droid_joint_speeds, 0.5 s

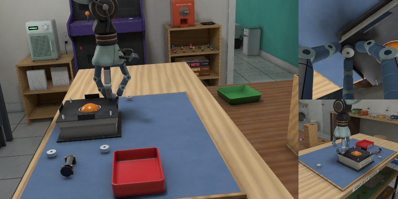R joints -10 30 91 -1 51 167, 515 96 84, -1 1 -100, -91 -41 0, 29, tips 0 -23 146, 20 11 147, -20 11 147. Torso joints 256. Base. Camera 583 -799 388, 4 94 -35, 100 -7 -6

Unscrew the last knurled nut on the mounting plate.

[0.00, 0.00, 0.00, 0.00, 0.00, 0.00, 0.98, 0.000, 0.008, 0.000, -0.010, -0.006, -0.001, 0.007, -0.004, -0.002, 0.000, 0.000, 0.000, 0.000]
